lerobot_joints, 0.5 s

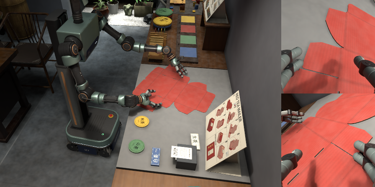R joints 13 12 85 68 -55 55, 637 -157 843, 65 67 -37, 52 -74 -43, 89, tips 0 -54 146, 12 52 147, -12 52 147. L joints 46 1 45 30 -50 77, 796 166 840, 67 -36 -65, -16 -92 34, 89, tips 0 54 145, 12 -52 147, -12 -52 147. Torso joints 667. Base. Camera 836 -1452 2054, -18 72 -67, 97 23 -1
{"right_j1.pos": 12.7, "right_j2.pos": 11.5, "right_j3.pos": 85.1, "right_j4.pos": 67.8, "right_j5.pos": -54.7, "right_j6.pos": 54.8, "right_grip.pos": 71, "right_thumb_x.pos": 0.0, "right_thumb_y.pos": -54.2, "right_thumb_z.pos": 145.7, "right_index_x.pos": 11.5, "right_index_y.pos": 52.2, "right_index_z.pos": 147.0, "right_middle_x.pos": -11.5, "right_middle_y.pos": 52.0, "right_middle_z.pos": 146.8, "left_j1.pos": 46.1, "left_j2.pos": 1.3, "left_j3.pos": 45.5, "left_j4.pos": 30.0, "left_j5.pos": -49.8, "left_j6.pos": 77.2, "left_grip.pos": 71, "left_thumb_x.pos": 0.0, "left_thumb_y.pos": 54.0, "left_thumb_z.pos": 145.3, "left_index_x.pos": 11.5, "left_index_y.pos": -52.5, "left_index_z.pos": 147.0, "left_middle_x.pos": -11.5, "left_middle_y.pos": -51.8, "left_middle_z.pos": 146.8, "t1.pos": 666.7, "forward.pos": 0.0, "left.pos": 0.0, "turn_left.pos": 0.0}

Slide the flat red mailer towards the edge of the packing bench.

{"right_j1.pos": 12.1, "right_j2.pos": 11.9, "right_j3.pos": 85.7, "right_j4.pos": 68.3, "right_j5.pos": -54.9, "right_j6.pos": 55.2, "right_grip.pos": 72, "right_thumb_x.pos": 0.0, "right_thumb_y.pos": -54.5, "right_thumb_z.pos": 145.7, "right_index_x.pos": 11.5, "right_index_y.pos": 52.5, "right_index_z.pos": 147.0, "right_middle_x.pos": -11.5, "right_middle_y.pos": 54.9, "right_middle_z.pos": 145.9, "left_j1.pos": 45.0, "left_j2.pos": 1.3, "left_j3.pos": 47.6, "left_j4.pos": 29.7, "left_j5.pos": -50.9, "left_j6.pos": 78.2, "left_grip.pos": 72, "left_thumb_x.pos": 0.0, "left_thumb_y.pos": 54.6, "left_thumb_z.pos": 146.1, "left_index_x.pos": 11.5, "left_index_y.pos": -52.8, "left_index_z.pos": 147.0, "left_middle_x.pos": -11.5, "left_middle_y.pos": -54.8, "left_middle_z.pos": 145.8, "t1.pos": 666.2, "forward.pos": -21.8, "left.pos": -17.8, "turn_left.pos": 1.4}
